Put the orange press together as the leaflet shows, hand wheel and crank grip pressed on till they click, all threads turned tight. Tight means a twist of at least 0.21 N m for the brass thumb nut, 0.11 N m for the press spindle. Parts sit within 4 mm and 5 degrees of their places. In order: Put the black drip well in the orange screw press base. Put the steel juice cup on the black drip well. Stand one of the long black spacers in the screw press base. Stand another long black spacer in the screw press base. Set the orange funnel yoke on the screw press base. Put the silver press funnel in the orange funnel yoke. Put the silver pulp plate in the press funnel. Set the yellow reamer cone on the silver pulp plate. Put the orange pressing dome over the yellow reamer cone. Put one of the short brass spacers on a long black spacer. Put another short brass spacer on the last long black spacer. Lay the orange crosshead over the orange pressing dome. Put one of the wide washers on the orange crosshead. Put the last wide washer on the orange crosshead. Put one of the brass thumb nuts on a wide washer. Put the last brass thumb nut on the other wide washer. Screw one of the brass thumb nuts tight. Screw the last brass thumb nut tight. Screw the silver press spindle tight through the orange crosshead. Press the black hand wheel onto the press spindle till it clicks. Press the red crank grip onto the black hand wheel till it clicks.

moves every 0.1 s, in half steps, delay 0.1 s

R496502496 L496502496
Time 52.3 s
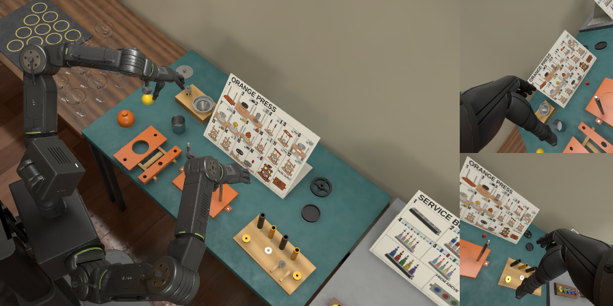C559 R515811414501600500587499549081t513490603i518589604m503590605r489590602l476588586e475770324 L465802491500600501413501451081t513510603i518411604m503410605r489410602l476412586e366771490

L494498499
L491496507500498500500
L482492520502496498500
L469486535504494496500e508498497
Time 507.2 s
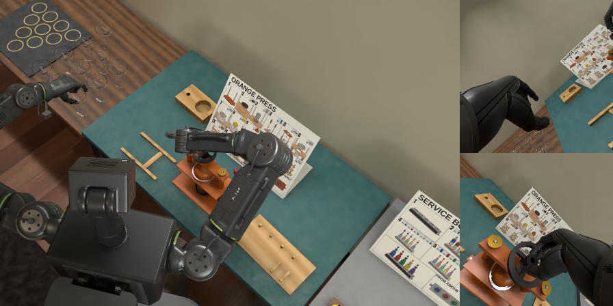C559 R496832455499600499563501578018t513523605i520554605m505553605r492536547l482535542e535750399 L392810491531591528433542439023t513485604i512436605m506464562r492466555l482467550e321779399

Rt501515496i499492498m500495498
hold
Rm500494498
Ri499491497
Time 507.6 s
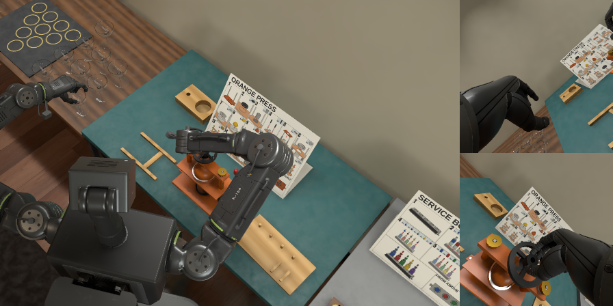C559 R496832455499600499563501578018t513524605i520555606m505553605r492536547l482535542e535750399 L393810491531591528433542439023t513485604i512436605m506464562r492466555l482467550e321779399

hold
R496500496
R496500494
R493502493
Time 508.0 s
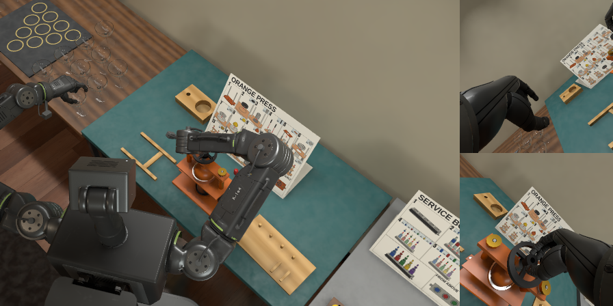C559 R496832455499600499563501578018t513523605i520554605m505553605r492536547l482535542e535750399 L393810491531591528433542439023t513485604i512436605m506464562r492466555l482467550e321779399

hold
R491504493
R492504495
R490506497t501515495i498491497
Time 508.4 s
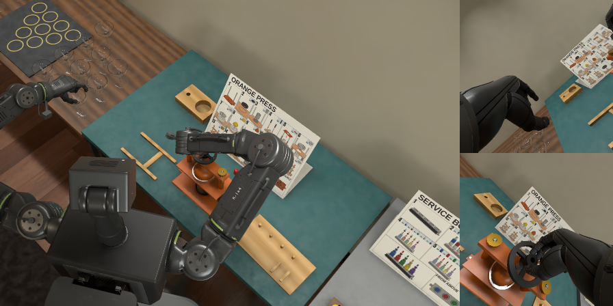C559 R496832454499600499563501578018t513524605i520555605m505554605r492536547l482535542e535750399 L393810491531591528433542439023t513485604i512436605m506464562r492466555l482467550e321779399

Rt501517495i498489497m500492497
R490504499t502519493i498488496m500491496
Rt502520493m500490496
Ri498487496
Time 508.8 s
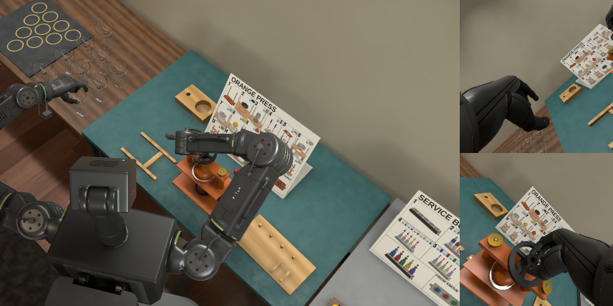C559 R496833454500600499563501578018t513524604i520555605m505554605r492536547l482535542e534750399 L393810491531591528433542439023t513485604i512436605m506464562r492466555l482467550e321779399

hold
hold
hold
R492506499
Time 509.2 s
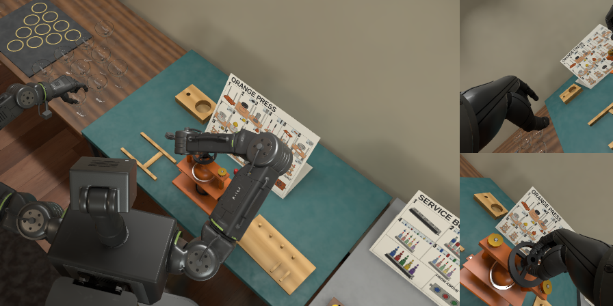C559 R496833454500600499563501578017t512525604i520555605m505554605r492536547l482535542e534750400 L393810491531591528433542439023t513485604i512436605m506464562r492466555l482467550e321779399

R494510499
R494514499
R494514497
hold
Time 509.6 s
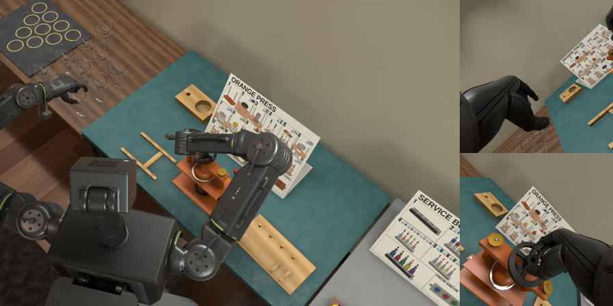C559 R496834454500600499563501578017t512525604i520555605m505554605r492536547l482535542e534751400 L393810491531591528433542439023t513485604i512436605m506464562r492466555l482467550e321779399

hold
hold
R494504499500504500500t505519493
R494504499500510500500
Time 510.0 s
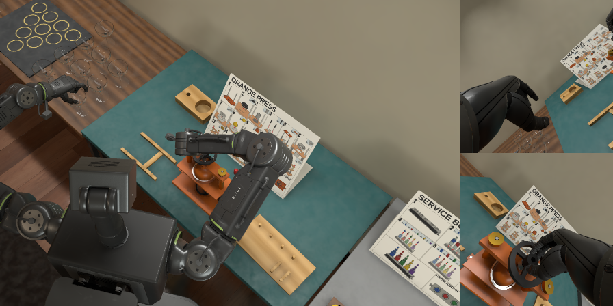C559 R496834454499600499563501578017t512525604i520555605m506554605r492536547l482535542e534751400 L393810491531591528433542439023t513485604i512436605m506464562r492466555l482467550e321779399

R494504499500514500500
R492504499500516500500
hold
hold
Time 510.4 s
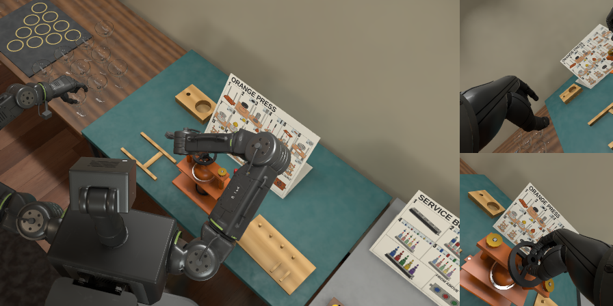C559 R496834454499600499568501573017t512525604i520555605m506554605r492536547l482535542e533752401 L393810491531591528433542439023t513485604i512436605m506464562r492466555l482467550e321779399

hold
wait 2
R494504499500498500500
R494504499500494500500
R494504499500492500500
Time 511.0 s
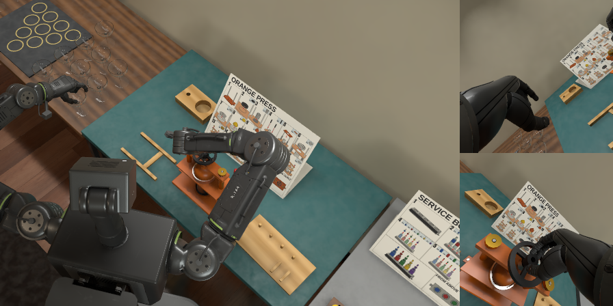C559 R496834454500600499569501572017t512525604i520555605m506554605r492536547l482535542e533752401 L393810491531591528433542439023t513485604i512436605m506464562r492466555l482467550e321779399

R492504499500490500500
hold
R492504499
hold
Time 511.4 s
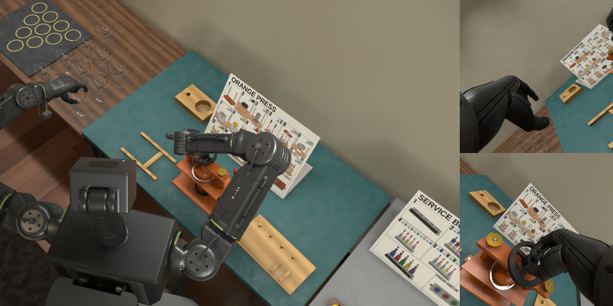C559 R496834454500600499566501575017t513525604i520555605m506554605r492536547l482535542e534752401 L393810491531591528433542439023t513485604i512436605m506464562r492466555l482467550e321779399

hold
hold
R492504499500494500500
R492504499500490500500
hold
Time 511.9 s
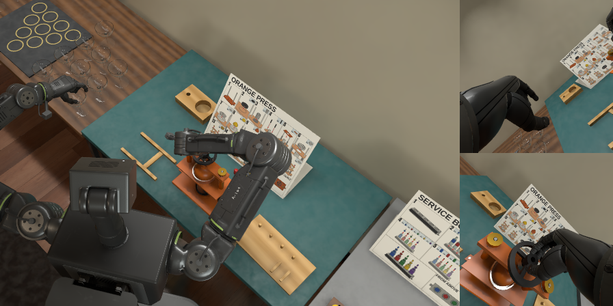C559 R496834454500600499565501576017t513525604i520555605m505554605r492536547l482535542e534752401 L393810491531591528433542439023t513485604i512436605m506464562r492466555l482467550e321779399

hold
hold
R492504499
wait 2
R492508499
R492512499
R492518499
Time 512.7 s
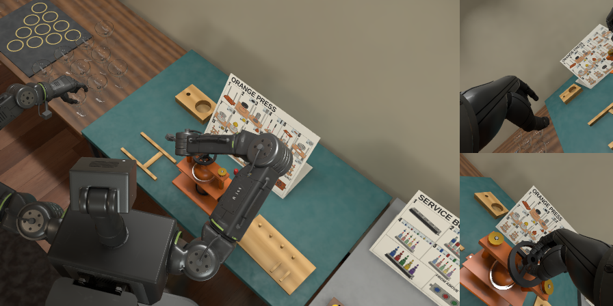C559 R496834454500600499562501578017t514525604i520555605m505554605r492536547l482535542e534752400 L393810491531591528433542439023t513485604i512436605m506464562r492466555l482467550e321779399

R492520499
R492522499
Rt501520493i498489497
R492522499
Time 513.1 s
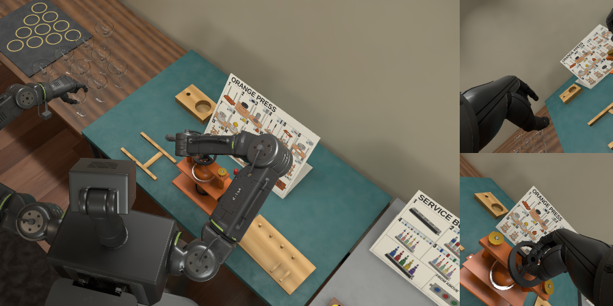C559 R496835454500600500562500578017t514525604i520555605m505554605r492536547l482535542e535752400 L393809490531591529433542439023t513485604i512436605m506464562r492466555l482467550e321779399

R492522499
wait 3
R492518499
R492512499
R492506499
R492500499
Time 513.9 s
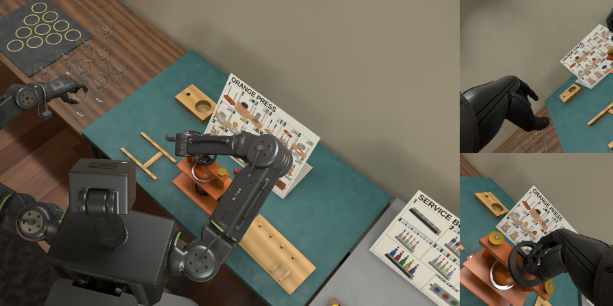C559 R496835454500600500562501578017t513525604i520556606m505554605r492536547l482535542e535753400 L393810490531591528433542439023t513485604i512436605m506464562r492466555l482467550e321779399

R492494499
R492488499
R492484499
R492482499
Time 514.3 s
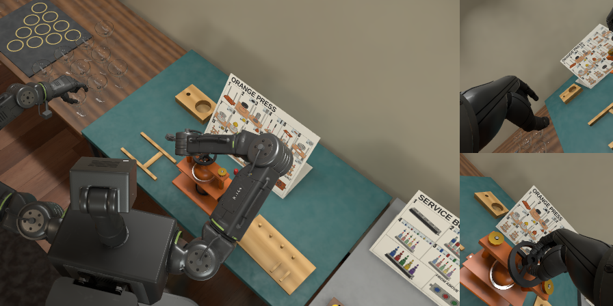C559 R496834454500600499562501578018t513525604i520556606m505554606r492536547l482535542e535752400 L393810491531591528433542439023t513485604i512436605m506464562r492466555l482467550e321779399

hold
hold
Rt502516494i499491497m499489495
Rt501505498i499494498
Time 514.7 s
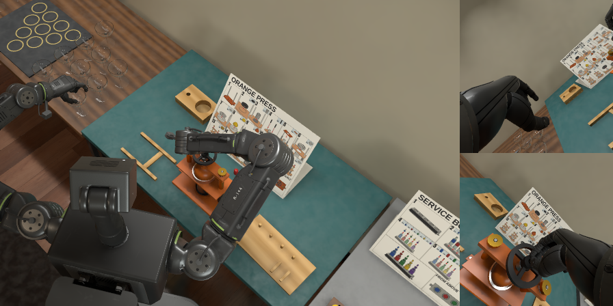C559 R496832455500600499562501578000t514541599i519548604m506553606r492536547l482535542e535751399 L393810491531591528433542439023t513485604i512436605m506464562r492466555l482467550e321779399

hold
R498500496 L496500496
hold
hold
Rt501505499i500494498m500495499
